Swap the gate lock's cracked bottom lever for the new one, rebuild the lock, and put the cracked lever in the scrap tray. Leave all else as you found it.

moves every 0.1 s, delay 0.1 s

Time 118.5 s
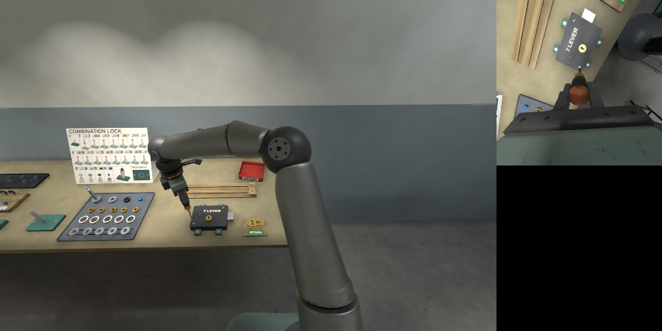C541 R441637361504600502542500409031e520555325

R500500501500559500500
R500500501500558500500e492495492
R501500501500558500500
R501500501500558500500
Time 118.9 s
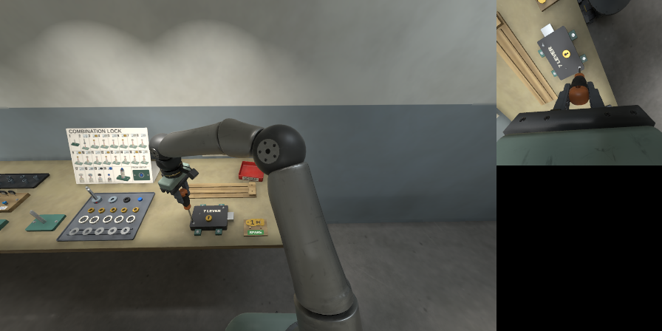C541 R442637362504600498445500416031e515551320

R501500500500559500500
R501499500500559500500
R501499500500558500500e495494491
R501500500500558500500
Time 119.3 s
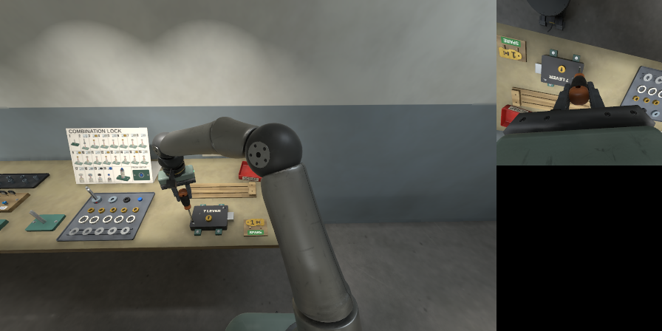C541 R442636362501600496400500490031e512548315

R502501500500559500500
R501500499500559500500
R500499499500558500500
R500499499500558500500
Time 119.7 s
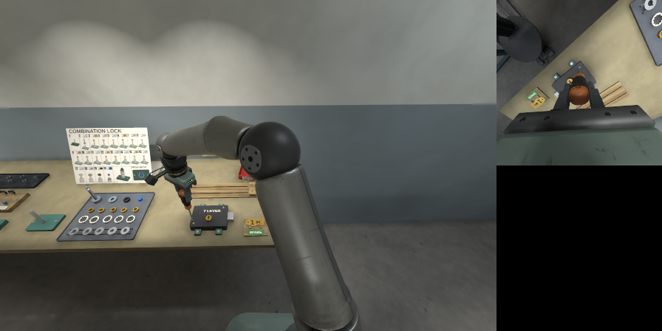C541 R442637362498600496423500564031e509545311

R501500498500558499500
R500500499500559500500e493495488
R500501499500556500500
R500505499500542500500
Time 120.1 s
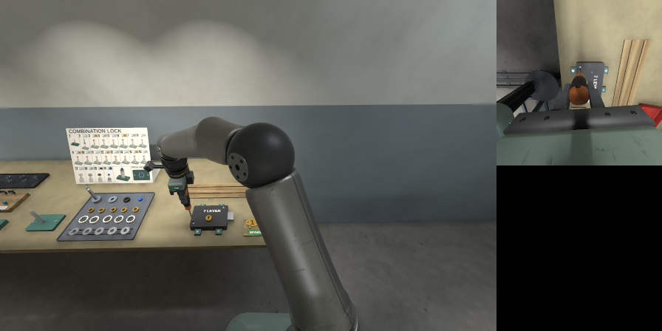C541 R442637361495600500512501599031e505542303

R499509499500523500500
R500507501500489500500
R501505501500457500500
R501505501499443500500
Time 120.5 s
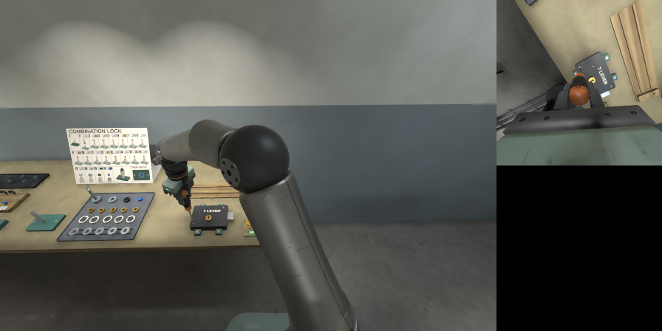C541 R442638361496600501531500595031e504542303

R500505501500440500500
R500505501500440500500e510508519
R500505501500440500500e510509519
R500505502499440500500e509510518
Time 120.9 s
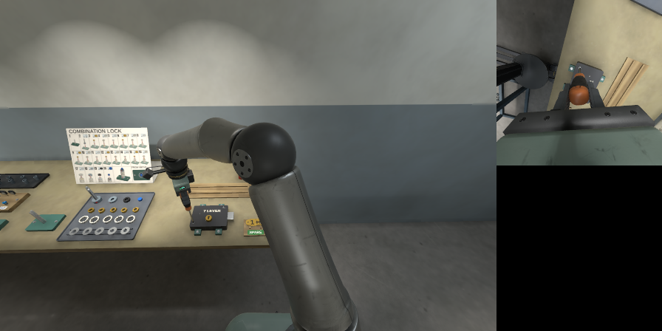C541 R442638362497600497439500579031e509546311

R499505501499439500500
R499505501499440500500
R499505500500440500500
R499505500499439501500
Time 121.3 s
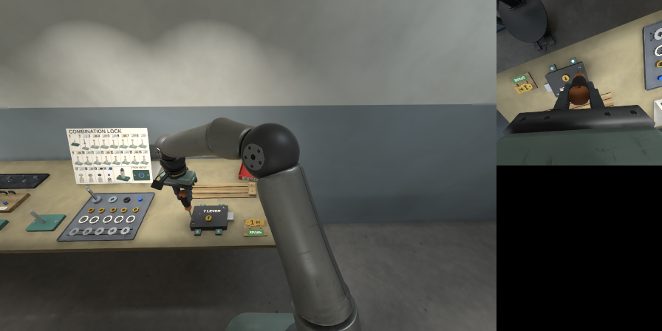C541 R442638362501600496401501512031e511549315

R500505500499440501500e509511515
R499505500499440500500e510511515
R499505499499440500500
R500505499499439500500
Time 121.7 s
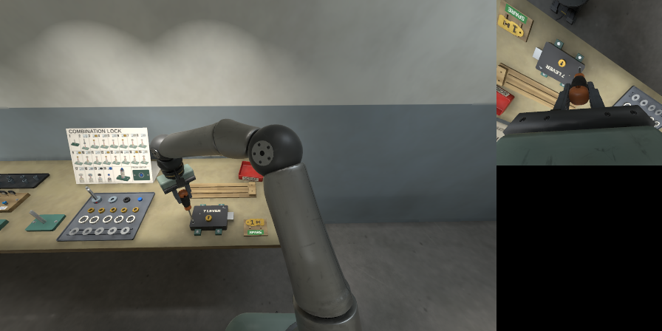C541 R441638362504600499437502422031e515553321

R500505499499440501500
R500505499499440500500
R500505499499439500500e513512514
R501505499498440500500e515514516
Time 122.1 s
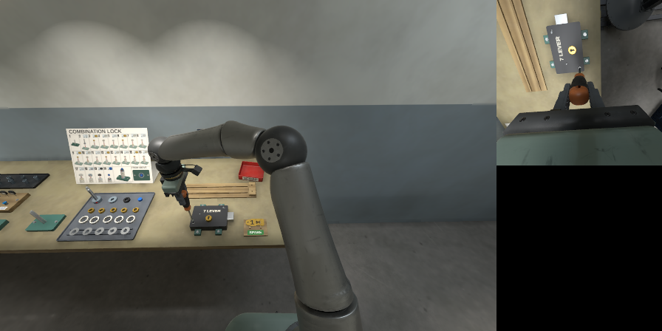C541 R441638361504600502511502401031e517554324

R501505500498440500500e515513515
R501505499499439500500e514513514
R501505499499440500500e515515514
R502505500498440500500
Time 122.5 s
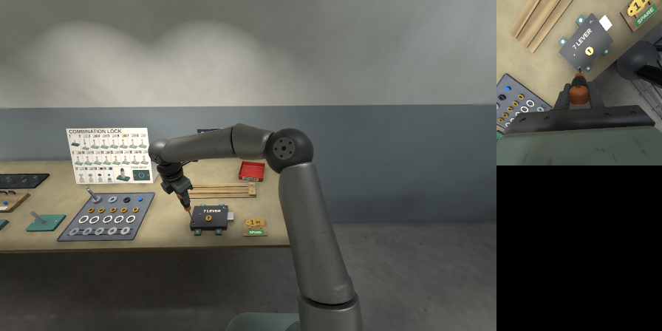C541 R441638361502600505584501446031e523559329

R502505501498440500500
R502505501499440500500
R502505500499440500500e513521516
R502505501499440500500e512524516
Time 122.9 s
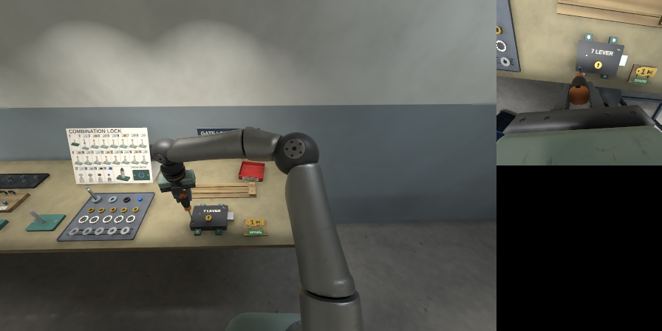C541 R442638361498600504595500532031e529564334

R502505501499444500500e509522514
R501505501499464500500
hold
R501505501499497500500
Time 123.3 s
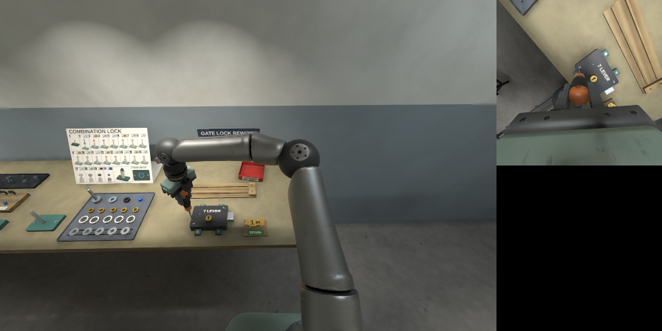C541 R442638361496600502547500588031e532572339

hold
hold
R500499500499502500500
R500493500499507500500
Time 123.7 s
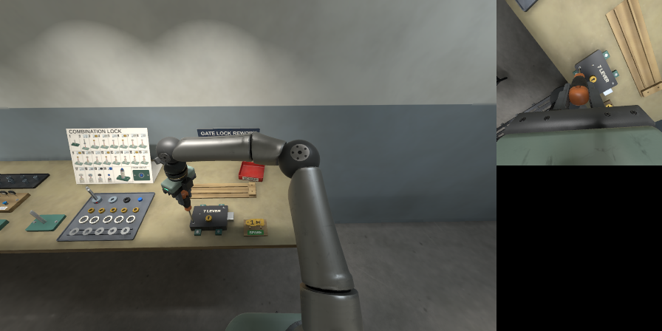C541 R442638361496600502546500589031e532572339

R500493500500517500500
R500497500500529500500
R499500500500541500500
R499500500500550500500e493486490
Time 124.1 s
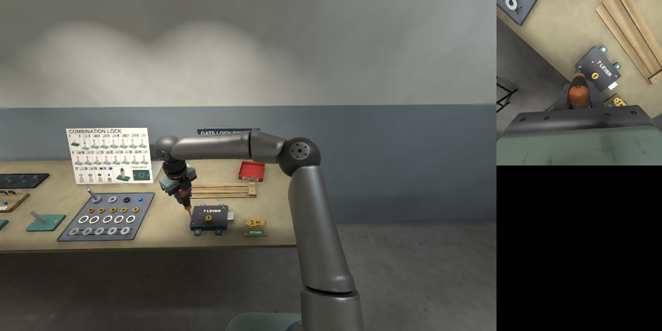C541 R442637361496600502568501573031e532569337

R499500500500555500500
R500500500500556500500
R499499500500556500500e488487489
R499499500500556499500
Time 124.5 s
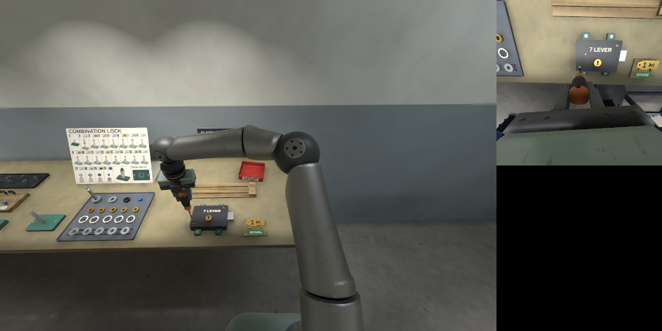C541 R442637361499600504600501502031e528562332

R499500501500555499500
R499500501501555500500
R500500501501556500500e489492491
R500499501500555500500
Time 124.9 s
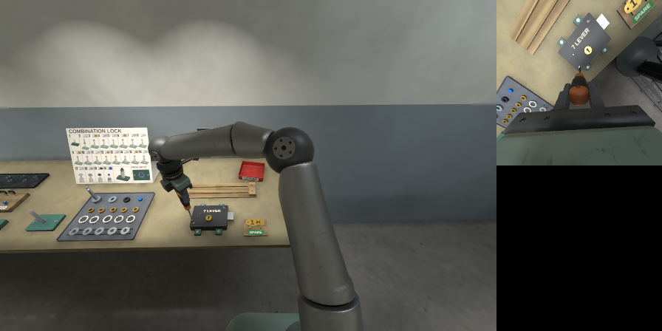C541 R442637361503600503567501426031e522556327

R500500501500556500500
R500500501500556500500
R500500501500555500500
R501500501500555500500e493495493
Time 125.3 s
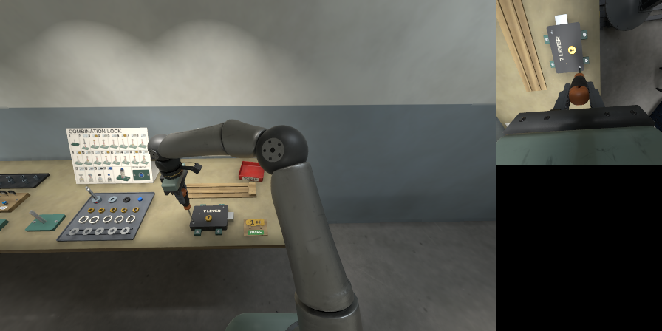C541 R442637362504600500489501401031e517553323

R501499500500556500500
R501499501500556500500
R500500500500555500500
R501500500500555500500
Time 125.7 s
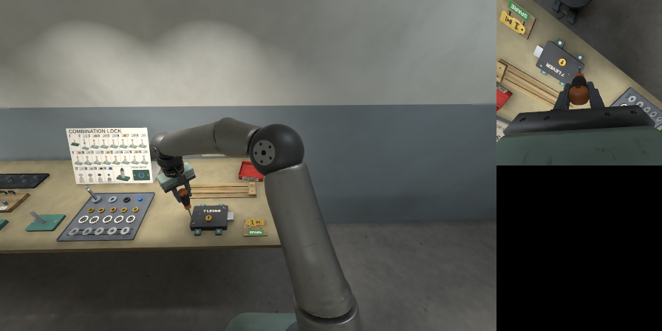C541 R442636362503600497418501443031e514551319

R501500500500556500500e496493491
R501501500500553500500
R501506500500541500500
R501509499500522500500
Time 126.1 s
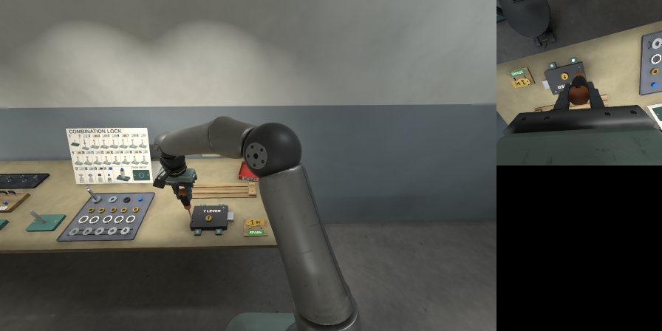C541 R442637362499600495405501530031e511547314

R500506500500489500500
R499505500500459500500
R499505500500446500500
R499505500499443500500e508511515
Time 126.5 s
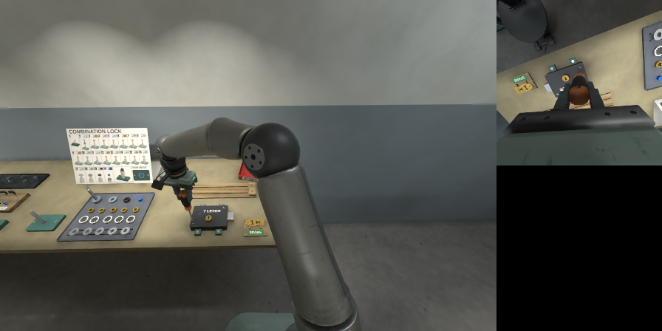C541 R442638362500600496401501513031e511548315

R499505500499442500500e509512515
R499505500499443501500e508510513
R500505500499442501500e508509512
R499505499499442500500e509509512
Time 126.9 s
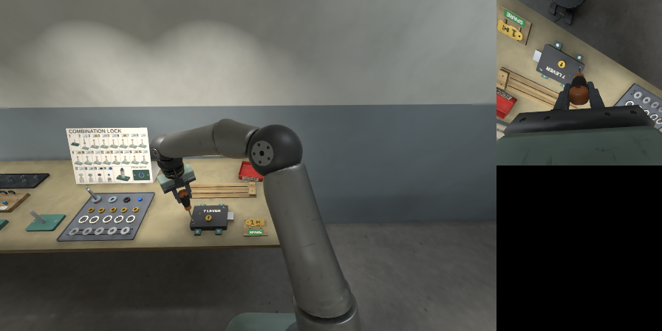C541 R442638362504600498425501434031e514552320

R499505499499442500500e509509512
R500505499499443501500e511509512
R500505499499442501500e512509512
R500505499499442500500e512510512
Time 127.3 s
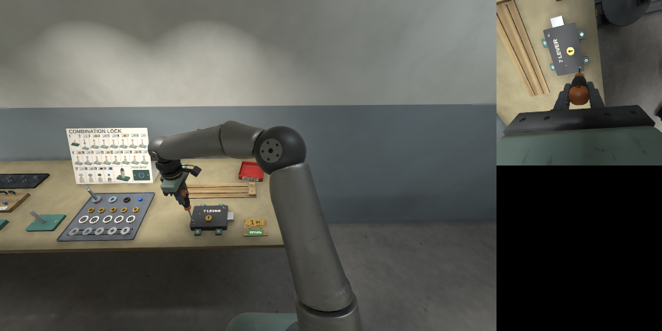C541 R441638361504600502511501401031e519555325

R500505499499443500500e513511513
R501505499499442501500e514512513
R501505499499442501500e514513513
R501505500499443500500e513515514
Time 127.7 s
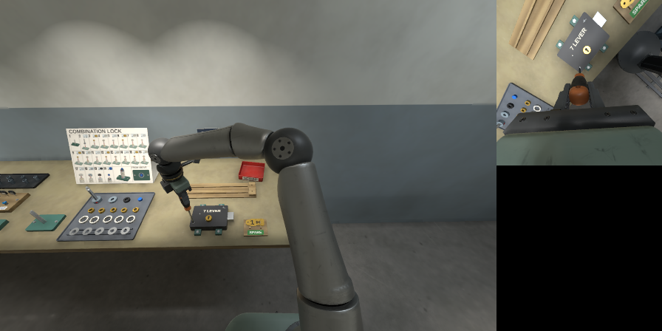C541 R441638361502600505583501444031e524559329

R501505500499443500500e513516515
R501505500499443500500e513517515
R501505500499442500500e512519514
R501505500499442500500e511520514
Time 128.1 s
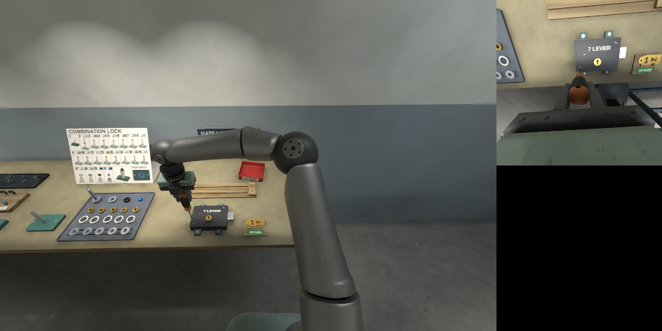C541 R442638361499600505597500525031e529566335

R502505501499442500500e510521514
R502505501498446500500e509521513
R501505501499466500500
R501505500499487500500
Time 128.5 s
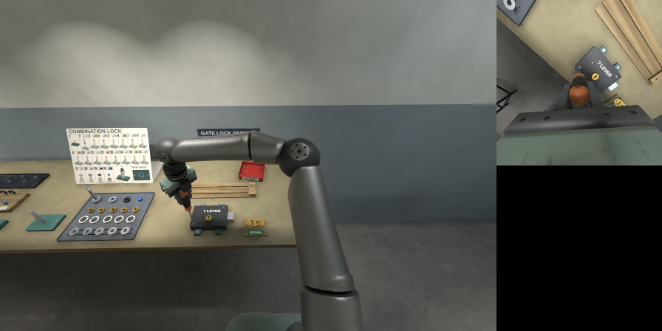C541 R442638361496600502550500586031e532572339

hold
hold
R500499500499502500500
R500493500499507500500
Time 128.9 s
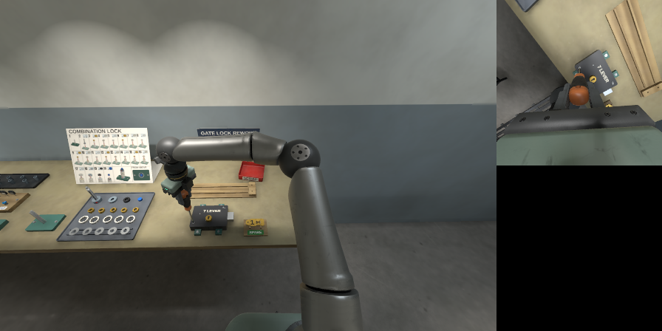C541 R442638361496600502547500588031e533572339

R500493500499517500500
R500497500500529500500
R499500500500543500500e494487492
R499500500500553500500
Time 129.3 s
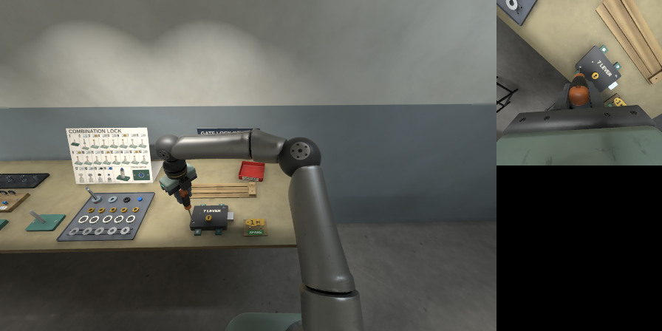C541 R442636361496600502568501573031e532569337

R499500500500557500500
R499500500500558499500e488485488
R499499500500559499500
R499500501500559500500
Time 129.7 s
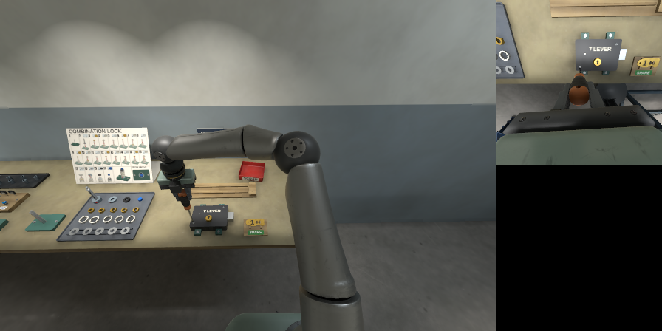C541 R442637361500600504599501487031e526560331

R499499500501558500500e488489489
R500500501500558499500
R500500501500559499500
R500500501500559500500
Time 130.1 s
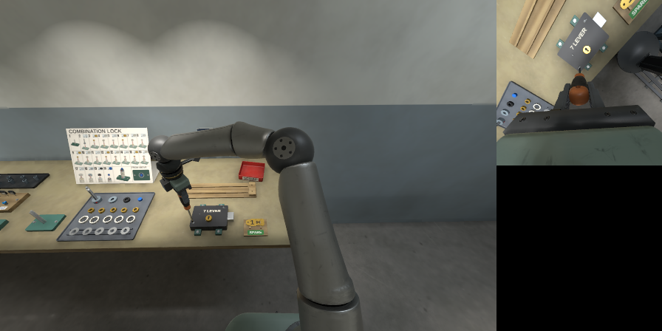C541 R442637361503600503561500421031e522557327

R500499501500559500500
R500500501500559500500e491494492
R500500500500558500500
R501500501500558500500
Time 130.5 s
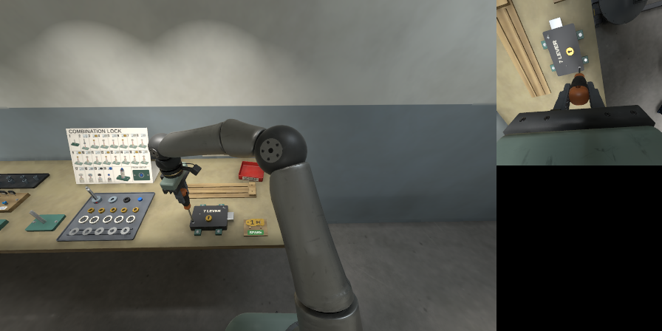C541 R442637362504600499465500406031e516553321

R501499501500558500500
R501500500500558499500e494494491
R501500500500559499500
R500500500500559500500
